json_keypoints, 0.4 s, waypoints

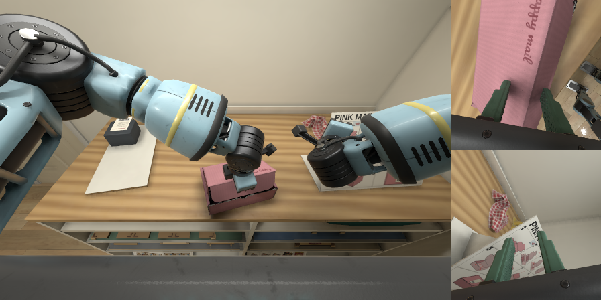R 493 -316 265, 84 -49 -24, 21 -12 97, 34. L 398 -38 140, 28 1 -96, -93 -25 -27, 44. Base. Head 0 46. Camera 114 1 569, 70 0 -72, 0 -100 0
{"right": {"points": [392.9, -257.0, 293.9, 487.7, -312.5, 238.7, 499.1, -318.8, 290.9]}, "left": {"points": [364.8, -38.7, 255.6, 368.4, -45.9, 131.6, 428.0, -29.9, 149.0]}, "base": [0.0, 0.0, 0.000], "head": [0.002, 0.801]}

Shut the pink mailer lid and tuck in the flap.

{"right": {"points": [392.5, -256.9, 292.9, 487.3, -312.5, 237.8, 498.8, -318.8, 290.0]}, "left": {"points": [345.4, -43.6, 239.8, 379.7, -42.8, 121.6, 426.5, -30.2, 148.1]}, "base": [0.0, -0.1, 0.000]}
